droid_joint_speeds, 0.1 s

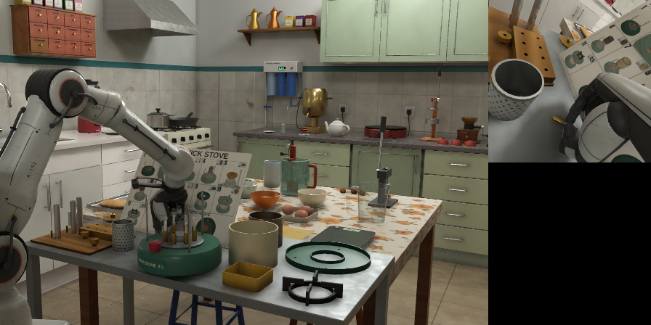R joints 31 22 100 33 50 -99, 638 -202 9, 1 -1 -100, 91 42 0, 0, tips 25 55 154, 27 76 157, 9 64 89, -15 60 80, -31 60 72. Torso joints 359. Base. Camera -844 -562 483, 99 8 -15, 8 -100 1

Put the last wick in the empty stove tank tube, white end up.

[0.00, -0.04, -0.04, -0.09, 0.07, 0.07, 1.00, 0.000, 0.000, 0.000, 0.000, 0.000, 0.000, 0.000, 0.000, 0.000, 0.000, 0.000, 0.000, 0.000, 0.000, 0.000, 0.000, 0.000, 0.000, 0.00]
